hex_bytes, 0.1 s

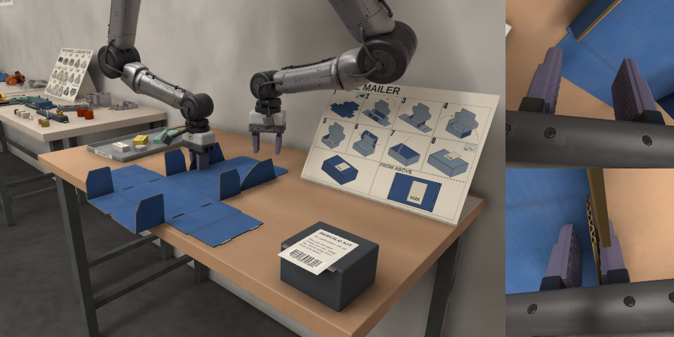R -160 392 1128, 0 100 0, -71 0 71, 19. L 40 319 1054, 0 100 0, -98 0 19, 49. Base. Camera 409, 0 34 94, 100 0 0

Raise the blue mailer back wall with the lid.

8008008007F77FF800DCB78380B8047FF80071B7A2800800800
